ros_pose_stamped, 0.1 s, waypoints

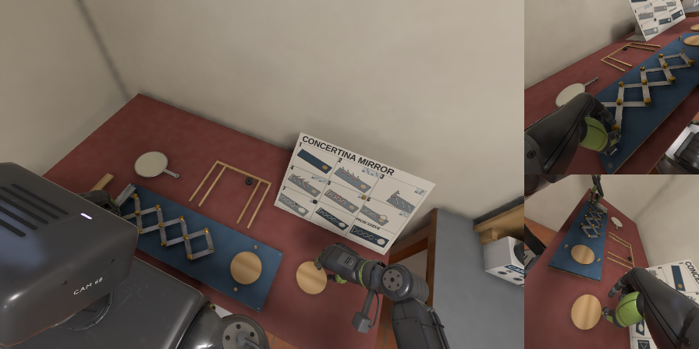R 288 -354 162, 0 0 -100, 33 94 0, 10, tips 15 29 125, 15 64 125, 7 43 74, -10 40 66, -21 39 59. L 188 328 46, -8 -33 -94, -95 31 -3, 3, tips 16 -33 124, 16 -59 126, 6 -44 67, -10 -42 59, -22 -41 54. Base. Camera 79 -220 838, 52 18 -84, 41 -91 6
right_pose: {position: {x: 0.2876, y: -0.3543, z: 0.1617}, orientation: {x: 0.169, y: 0.986, z: 0.002, w: 0.000}}
right_gripper: {position: 0.0096}
right_thumb: {thumb_x: 0.0150, thumb_y: 0.0293, thumb_z: 0.1245}
right_index: {index_x: 0.0153, index_y: 0.0645, index_z: 0.1255}
right_middle: {middle_x: 0.0066, middle_y: 0.0433, middle_z: 0.0743}
right_ring: {ring_x: -0.0099, ring_y: 0.0399, ring_z: 0.0657}
right_little: {little_x: -0.0214, little_y: 0.0393, little_z: 0.0595}
left_pose: {position: {x: 0.1885, y: 0.3283, z: 0.0464}, orientation: {x: 0.575, y: -0.800, z: 0.114, w: 0.130}}
left_gripper: {position: 0.0033}
left_thumb: {thumb_x: 0.0158, thumb_y: -0.0329, thumb_z: 0.1242}
left_index: {index_x: 0.0157, index_y: -0.0588, index_z: 0.1255}
left_middle: {middle_x: 0.0063, middle_y: -0.0435, middle_z: 0.0670}
left_ring: {ring_x: -0.0101, ring_y: -0.0417, ring_z: 0.0595}
left_little: {little_x: -0.0216, little_y: -0.0406, little_z: 0.0539}
base: {forward: 0.0000, left: 0.0000, turn_left: 0.000}

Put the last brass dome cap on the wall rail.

right_pose: {position: {x: 0.2878, y: -0.3544, z: 0.1616}, orientation: {x: 0.169, y: 0.986, z: 0.002, w: -0.001}}
right_gripper: {position: 0.0098}
right_thumb: {thumb_x: 0.0150, thumb_y: 0.0288, thumb_z: 0.1243}
right_index: {index_x: 0.0152, index_y: 0.0649, index_z: 0.1253}
right_middle: {middle_x: 0.0065, middle_y: 0.0439, middle_z: 0.0735}
right_ring: {ring_x: -0.0099, ring_y: 0.0399, ring_z: 0.0648}
right_little: {little_x: -0.0209, little_y: 0.0380, little_z: 0.0579}
left_pose: {position: {x: 0.1885, y: 0.3283, z: 0.0444}, orientation: {x: 0.578, y: -0.798, z: 0.115, w: 0.128}}
left_gripper: {position: 0.0011}
left_thumb: {thumb_x: 0.0160, thumb_y: -0.0371, thumb_z: 0.1230}
left_index: {index_x: 0.0162, index_y: -0.0541, index_z: 0.1243}
left_middle: {middle_x: 0.0063, middle_y: -0.0436, middle_z: 0.0676}
left_ring: {ring_x: -0.0102, ring_y: -0.0417, ring_z: 0.0600}
left_little: {little_x: -0.0212, little_y: -0.0407, little_z: 0.0535}
base: {forward: 0.0001, left: 0.0008, turn_left: 0.000}
